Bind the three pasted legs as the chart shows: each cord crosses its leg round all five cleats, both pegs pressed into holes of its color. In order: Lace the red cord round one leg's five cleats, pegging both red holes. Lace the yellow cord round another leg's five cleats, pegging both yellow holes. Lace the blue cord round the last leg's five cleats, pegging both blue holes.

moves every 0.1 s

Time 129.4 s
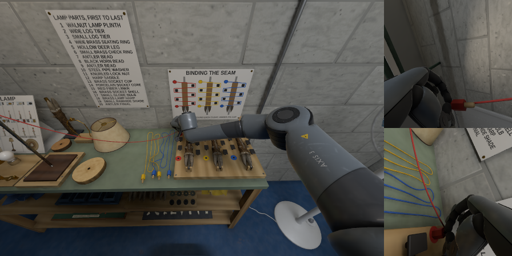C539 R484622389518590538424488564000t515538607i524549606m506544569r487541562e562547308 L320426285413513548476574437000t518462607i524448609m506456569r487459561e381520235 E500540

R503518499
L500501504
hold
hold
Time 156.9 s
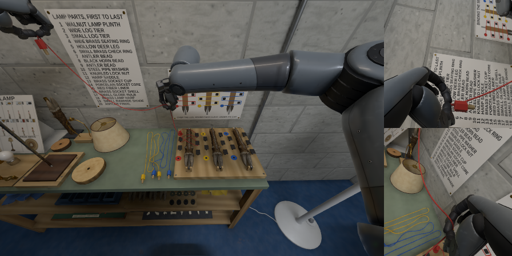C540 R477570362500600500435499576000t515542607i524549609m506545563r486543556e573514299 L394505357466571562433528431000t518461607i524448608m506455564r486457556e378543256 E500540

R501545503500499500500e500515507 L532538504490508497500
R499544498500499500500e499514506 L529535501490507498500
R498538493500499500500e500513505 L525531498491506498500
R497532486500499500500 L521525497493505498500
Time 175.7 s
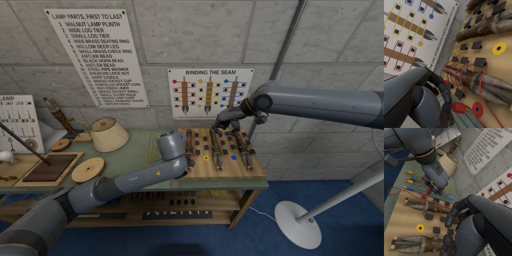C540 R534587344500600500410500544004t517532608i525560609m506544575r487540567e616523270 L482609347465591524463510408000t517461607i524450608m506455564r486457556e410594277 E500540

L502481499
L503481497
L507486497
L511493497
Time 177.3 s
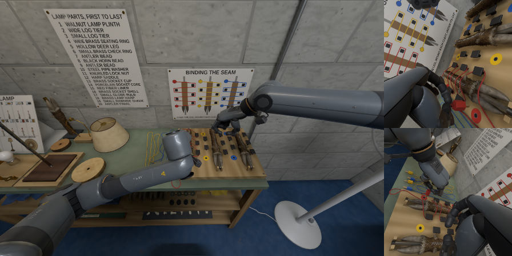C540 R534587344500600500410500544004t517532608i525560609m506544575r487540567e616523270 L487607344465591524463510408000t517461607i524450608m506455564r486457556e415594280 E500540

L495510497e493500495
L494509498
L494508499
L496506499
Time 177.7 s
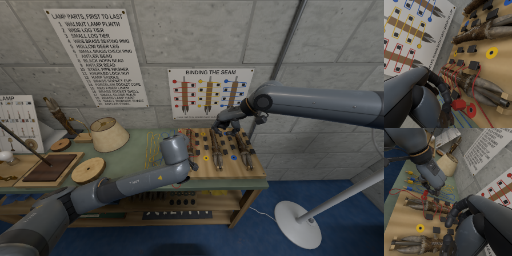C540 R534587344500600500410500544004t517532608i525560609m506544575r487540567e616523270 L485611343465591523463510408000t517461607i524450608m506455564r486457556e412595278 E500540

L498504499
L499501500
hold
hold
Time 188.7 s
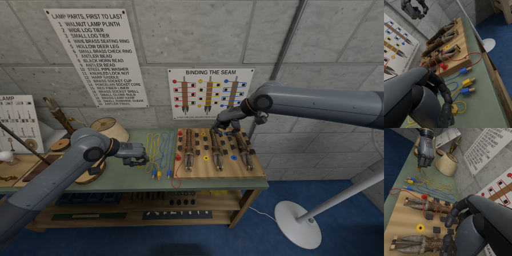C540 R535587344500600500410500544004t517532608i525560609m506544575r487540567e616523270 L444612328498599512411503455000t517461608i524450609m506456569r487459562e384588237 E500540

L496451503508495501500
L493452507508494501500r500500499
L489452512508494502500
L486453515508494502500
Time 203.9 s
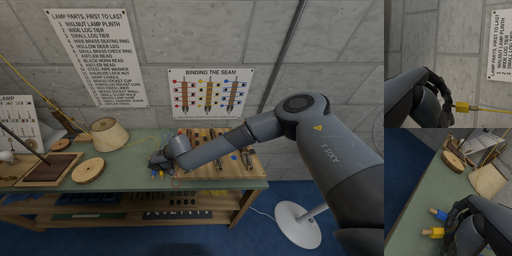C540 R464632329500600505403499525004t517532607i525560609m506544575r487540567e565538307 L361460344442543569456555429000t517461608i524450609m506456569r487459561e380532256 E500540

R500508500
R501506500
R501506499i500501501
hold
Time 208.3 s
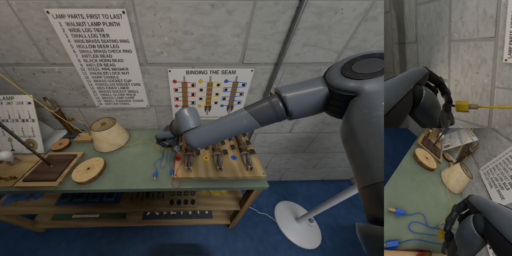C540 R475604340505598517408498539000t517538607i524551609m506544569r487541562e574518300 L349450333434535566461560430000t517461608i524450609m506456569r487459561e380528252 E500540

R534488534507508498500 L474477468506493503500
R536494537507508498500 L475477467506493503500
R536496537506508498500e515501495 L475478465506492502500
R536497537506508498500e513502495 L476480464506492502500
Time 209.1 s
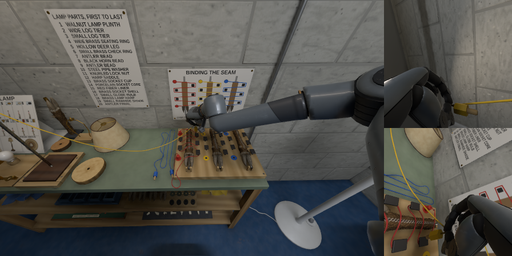C540 R508599375517592534420492560000t517538607i524551609m506544569r487541561e587520296 L329433304420521557471569434000t517461608i524450609m506456569r487459561e380522243 E500540

R531510531505506499500e507514502 L498498498501499500500
R522515523503504499500
R515519516502502500500 L501500500
R511521511
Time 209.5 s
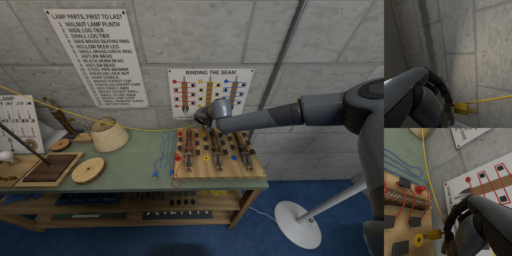C540 R517606384519591537424490564000t517538607i524551609m506544569r487541562e589526297 L329433304420520556471570434000t517461608i524450609m506456569r487459561e380522243 E500540

R509522509 L500500499
R506519507
R504515506
R502508503
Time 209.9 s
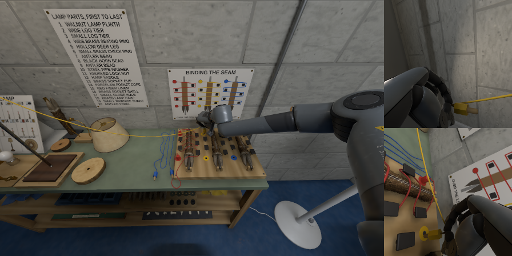C540 R519614387519591537424490564000t517538607i524551609m506544569r487541562e589533298 L329433304420520556471570434000t517461608i524450609m506456569r487459561e380522243 E500540

hold
hold
hold
hold
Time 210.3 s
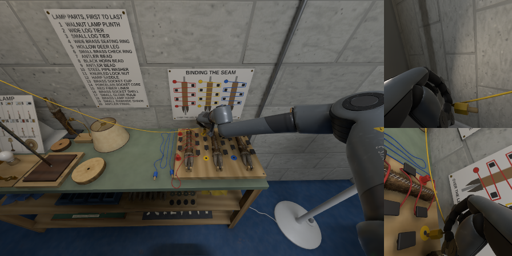C540 R519614387519591537424490564000t517538607i524551609m506544569r487541562e589534299 L329433304420520556471570434000t517461608i524450609m506456569r487459561e380522243 E500540

L500500500
hold
hold
hold
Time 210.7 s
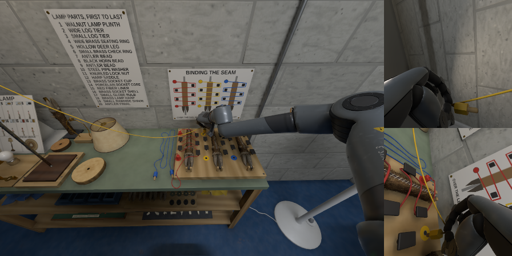C540 R519614387519591537424490564000t517538607i524551609m506544569r487541562e589534299 L329433304420520556471570434000t517461608i524450609m506456569r487459561e380522243 E500540

hold
hold
hold
hold
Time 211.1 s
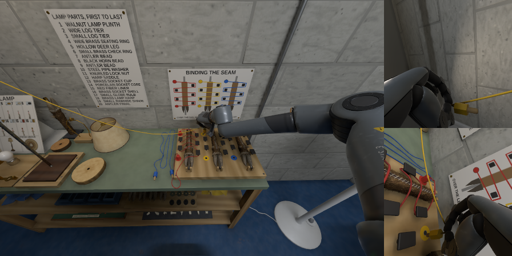C540 R519614387519591537424490564000t517538607i524551609m506544569r487541562e589534299 L329433304420520556471570434000t517461608i524450609m506456569r487459561e380522243 E500540

hold
hold
hold
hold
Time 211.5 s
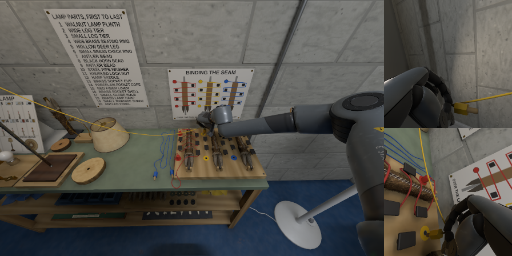C540 R519614387519591537424490564000t517538607i524551609m506544569r487541562e589534299 L329433304420520556471570434000t517461608i524450609m506456569r487459561e380522243 E500540

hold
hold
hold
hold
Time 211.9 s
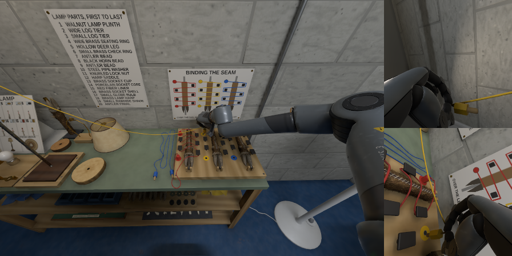C540 R519614387519591537424490564000t517538607i524551609m506544569r487541562e589534299 L329433304420520556471570434000t517461608i524450609m506456569r487459561e380522243 E500540

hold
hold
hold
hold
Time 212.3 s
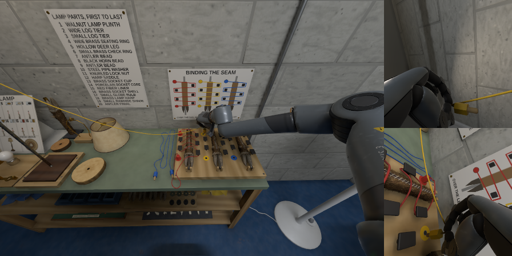C540 R519614387519591537424490564000t517538607i524551609m506544569r487541562e589534299 L329433304420520556471570434000t517461608i524450609m506456569r487459561e380522243 E500540

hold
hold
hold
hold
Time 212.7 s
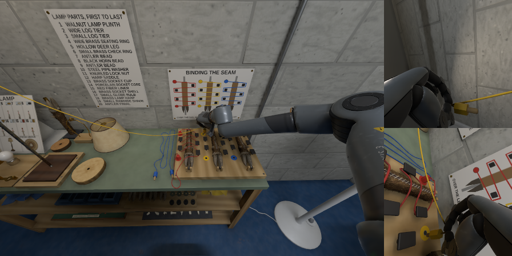C540 R519614387519591537423490564000t517538607i524551609m506544569r487541562e589534299 L329433304420520556471570434000t517461608i524450609m506456569r487459561e380522243 E500540

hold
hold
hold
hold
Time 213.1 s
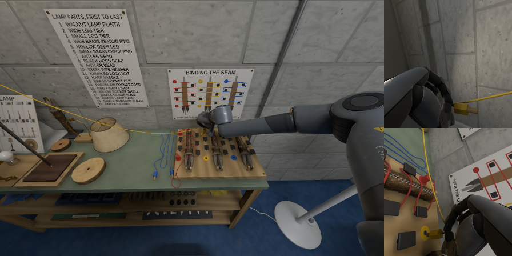C540 R519614387519591537423490564000t517538607i524551609m506544569r487541562e589534299 L329433304420520556471570434000t517461608i524450609m506456569r487459561e380522243 E500540

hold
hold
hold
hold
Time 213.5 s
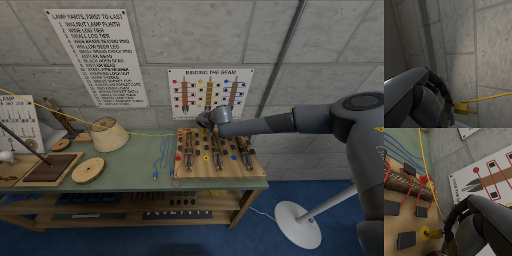C540 R519614387519591537424490564000t517538607i524551609m506544569r487541562e589534299 L329433304420520556471570434000t517461608i524450609m506456569r487459561e380522243 E500540

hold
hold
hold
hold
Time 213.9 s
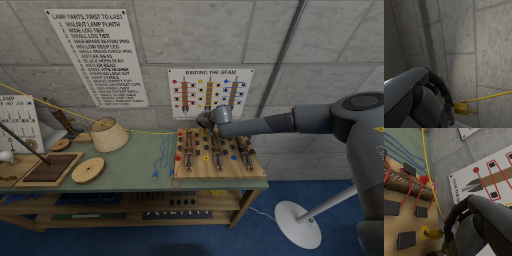C540 R519614387519591537424490564000t517538607i524551609m506544569r487541562e589534299 L329433304420520556471570434000t517461608i524450609m506456569r487459561e380522243 E500540

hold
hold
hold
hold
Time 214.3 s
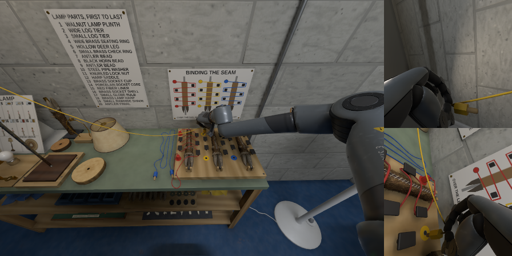C540 R519614387519591537424490564000t517538607i524551609m506544569r487541562e589534299 L329433304420520556471570434000t517461608i524450609m506456569r487459561e380522243 E500540

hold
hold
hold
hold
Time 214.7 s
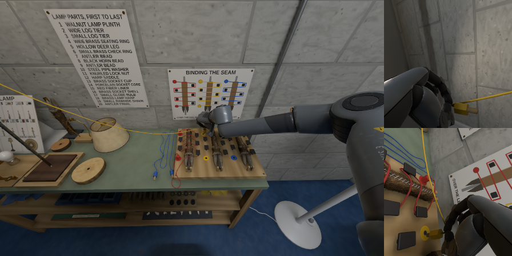C540 R519614387519591537424490564000t517538607i524551609m506544569r487541562e589534299 L329433304420520556471570434000t517461608i524450609m506456569r487459561e380522243 E500540

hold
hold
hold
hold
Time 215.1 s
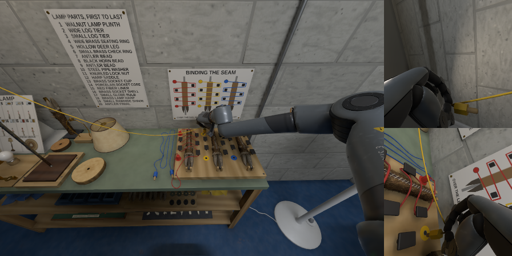C540 R519614387519591537424490564000t517538607i524551609m506544569r487541562e589534299 L329433304420520556471570434000t517461608i524450609m506456569r487459561e380522243 E500540

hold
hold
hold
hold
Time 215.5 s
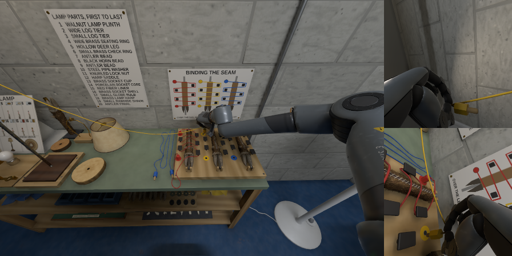C540 R519614387519591537423490564000t517538607i524551609m506544569r487541562e589534299 L329433304420520556471570434000t517461608i524450609m506456569r487459561e380522243 E500540

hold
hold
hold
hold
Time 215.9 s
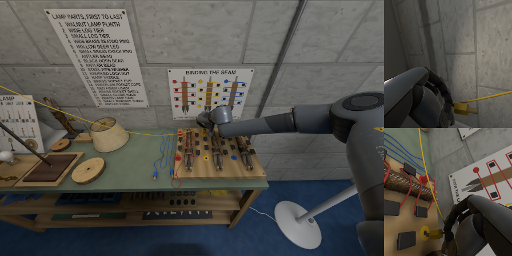C540 R519614387519591537424490564000t517538607i524551609m506544569r487541562e589534299 L329433304420520556471570434000t517461608i524450609m506456569r487459561e380522243 E500540

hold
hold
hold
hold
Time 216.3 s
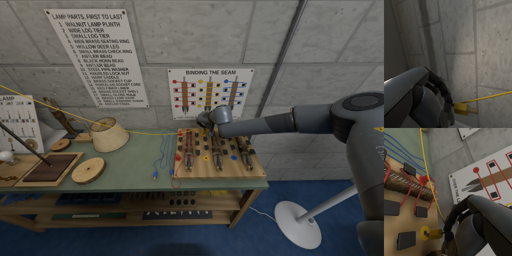C540 R519614387519591537424490564000t517538607i524551609m506544569r487541562e589534299 L329433304420520556471570434000t517461608i524450609m506456569r487459561e380522243 E500540

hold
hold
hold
R499499499
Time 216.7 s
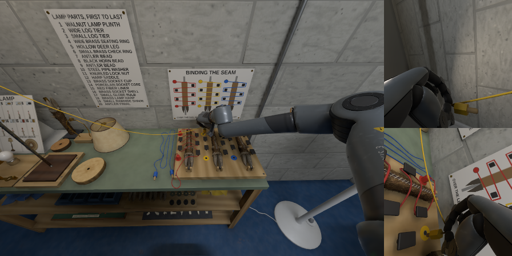C540 R519614387519591537424490564000t517538607i524551609m506544569r487541562e589534299 L329433304420520556471570434000t517461608i524450609m506456569r487459561e380522243 E500540

R498498498
R497498497
R497499498
R498501500
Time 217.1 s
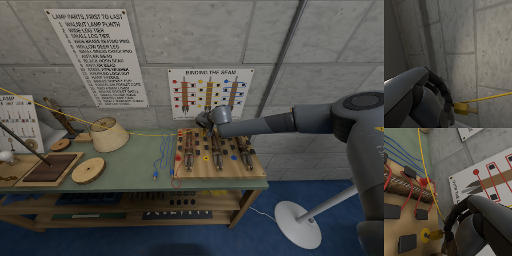C540 R518613386519591537424490564000t517538607i524551609m506544569r487541561e589534299 L329433304420520556471570434000t517461608i524450609m506456569r487459561e380522243 E500540

hold
R500502501
R501502502
R501502502
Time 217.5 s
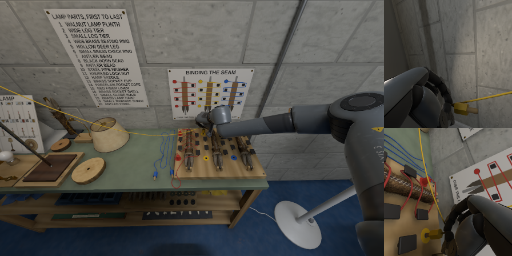C540 R518614387519591537423490564000t517538607i524551609m506544569r487541562e589534299 L329433304420520556471570434000t517461608i524450609m506456569r487459561e380522243 E500540

R500502502
R500502502
R500502501
R500503501
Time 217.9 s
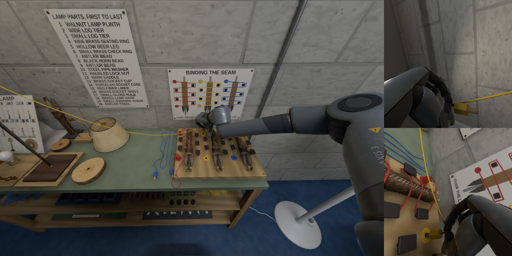C540 R518615387519591537424490564000t517538607i524551609m506544569r487541562e588535299 L329433304420520556471570434000t517461608i524450609m506456569r487459561e380522243 E500540

R500503501
R500502501
R500501500
R500501500
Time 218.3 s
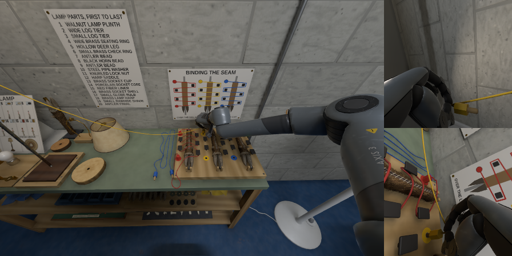C540 R518616388519591537423490564000t517538607i524551609m506544569r487541562e588536300 L329433304420520556471570434000t517461608i524450609m506456569r487459561e380522243 E500540

R500501500
hold
R499500501
hold
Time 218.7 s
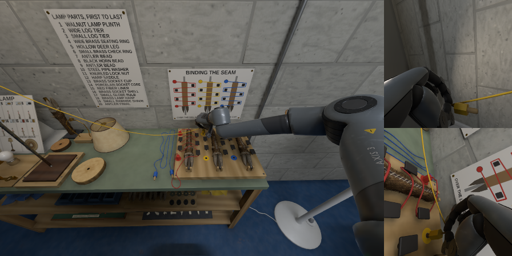C540 R518616388519591537423490564000t517538607i524551609m506544569r487541562e588536300 L329433304420520556471570434000t517461608i524450609m506456569r487459561e380522243 E500540

R500500500
hold
hold
hold
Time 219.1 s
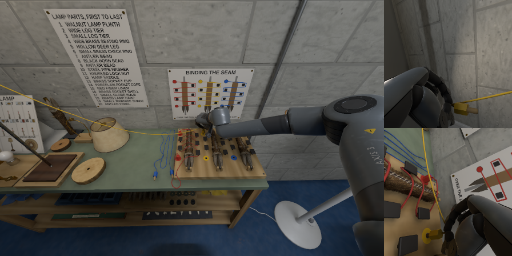C540 R518616388519591537423490564000t517538607i524551609m506544569r487541562e588536300 L329433304420520556471570434000t517461608i524450609m506456569r487459561e380522243 E500540

hold
R500501500
R500503500
R500504500
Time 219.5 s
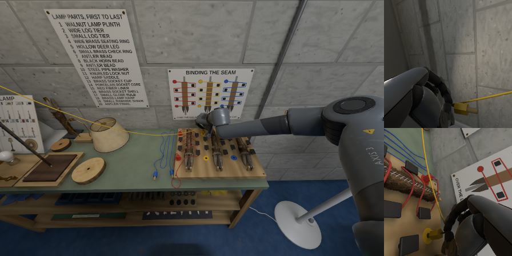C540 R518617388519591537424490564000t517538607i524551609m506544569r487541562e588537300 L329433304420520556471570434000t517461608i524450609m506456569r487459561e380522243 E500540

R500505499
R500506499
R500507500
R501510501
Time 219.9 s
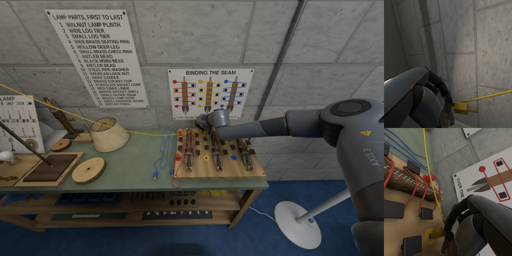C539 R517618388519591538423489563000t517538607i524551608m506544569r487541562e588539301 L329433304420520557471570434000t517461608i524450609m506456569r487459561e380522243 E500540

R503513501
R505516501 L501500503
R507518502
R507519502
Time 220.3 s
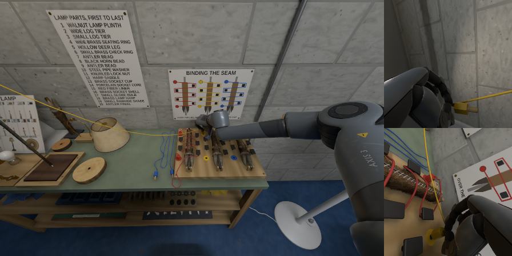C539 R518620389518591538423488563000t517538606i524551607m506544569r487541562e588540301 L328433304420520557471570434000t517461608i524450609m506456569r487459561e380522244 E500540

R507520501499501498500
L502501505
hold
hold
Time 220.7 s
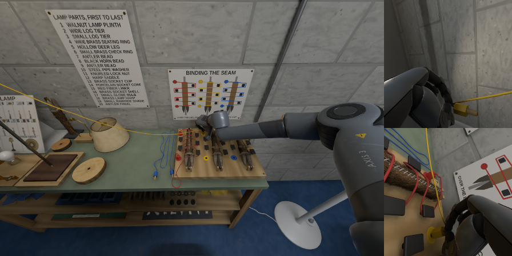C539 R518620390519591538424489564000t516538606i524551606m506544569r487541561e588541301 L329433304420520557471570434000t517461608i524450609m506456569r487459561e380522243 E500540

hold
hold
hold
R503516499t501502500 L501500503
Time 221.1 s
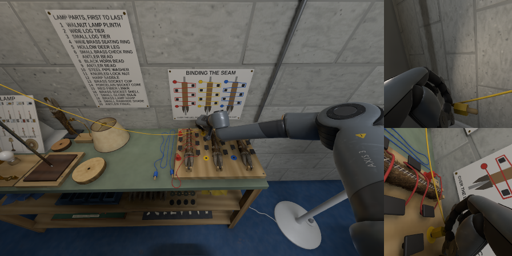C539 R518620390519590538424489564000t516538606i524551606m506544569r487541561e588541301 L329433304420520557471570434000t517461608i524450609m506456569r487459561e380522243 E500540

hold
hold
hold
hold
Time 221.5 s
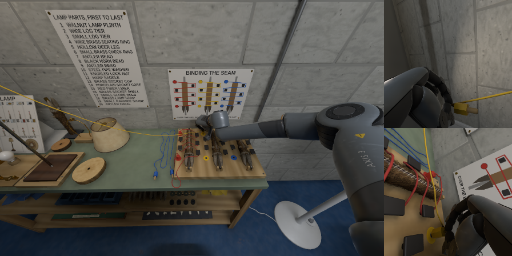C539 R518620390519590538424489564000t516538607i524550606m506544569r487541561e587541301 L329433304420520557471570434000t517461608i524450609m506456569r487459561e380522243 E500540

hold
hold
hold
R505516498
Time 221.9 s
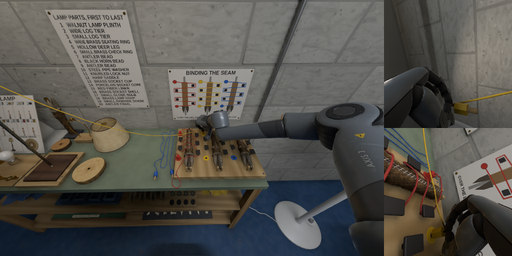C539 R518620390519590538424489564000t516538607i524550606m506544569r487541561e587541301 L329433304420520557471570434000t517461608i524450609m506456569r487459561e380522243 E500540

hold
R505516499
hold
R504515499 L501500504
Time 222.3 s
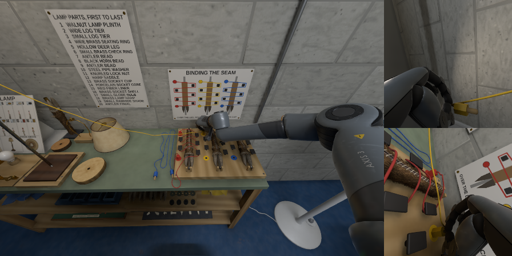C539 R519622390519591538424489564000t516538607i524549606m506544569r487541561e588542301 L329433304420520557471570434000t517461608i524450609m506456569r487459561e380522243 E500540

R502511500
R501511499
R500511499
R499511498 L501501502
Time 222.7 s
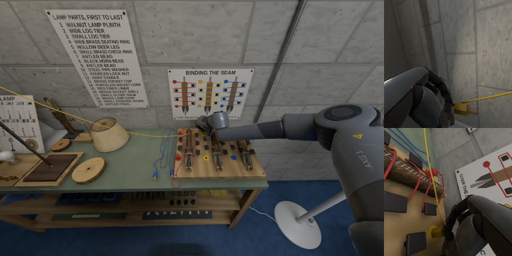C539 R518622390519591538424489564000t516538607i524549606m506544569r487541561e587542301 L329433304420520557471570434000t517461608i524450609m506456569r487459561e380522243 E500540

R499511496
R500512495 L500501502
R501512495
R502512495
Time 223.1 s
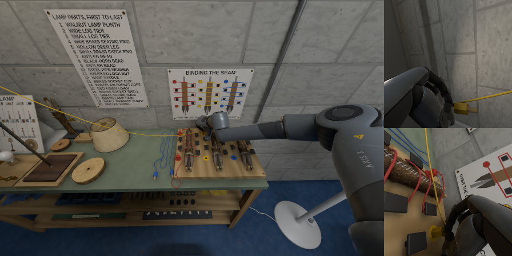C539 R518622390519590538424489564000t516538607i524549606m506544569r487541561e587542301 L329433304420520557471570434000t517461608i524450609m506456569r487459561e380523243 E500540

R503512496
R502512497
R501513498
hold
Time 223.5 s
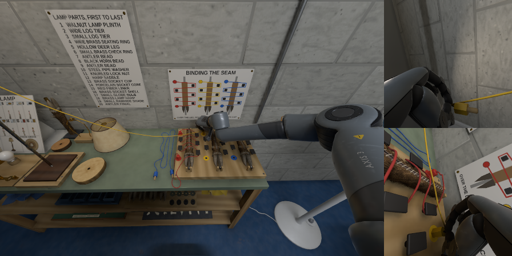C539 R519622390519590538424489564000t516539607i524549606m506544569r487541561e588542301 L329433304420520557471570434000t517461608i524450609m506456569r487459561e380523243 E500540

R502512498 L501500503
L501500504
hold
hold
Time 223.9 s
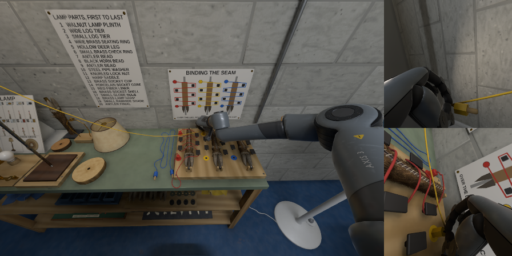C539 R519622390519590538424489564000t516539607i524549606m506544569r487541561e588542301 L329433304420520557471570434000t517461608i524450609m506456569r487459561e380522243 E500540

hold
hold
hold
hold
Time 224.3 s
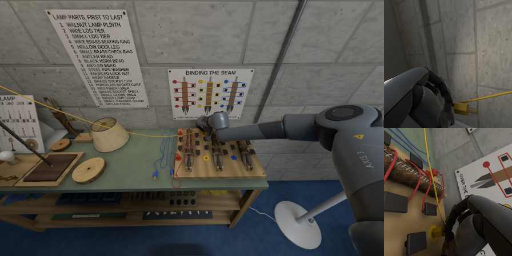C539 R519622390519590538424489564000t516539607i524549606m506544569r487541561e588542301 L329433304420520557471570434000t517461608i524450609m506456569r487459561e380522243 E500540

hold
hold
hold
hold
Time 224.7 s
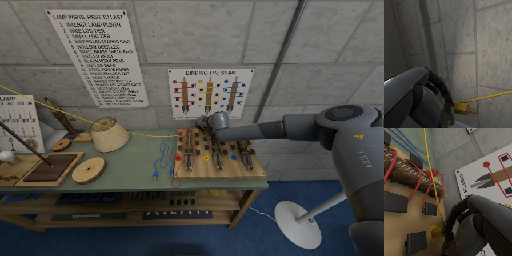C539 R519622390519590538424489564000t516539607i524549606m506544569r487541561e588542301 L329433304420520557471570434000t517461608i524450609m506456569r487459561e380522243 E500540

hold
hold
hold
hold
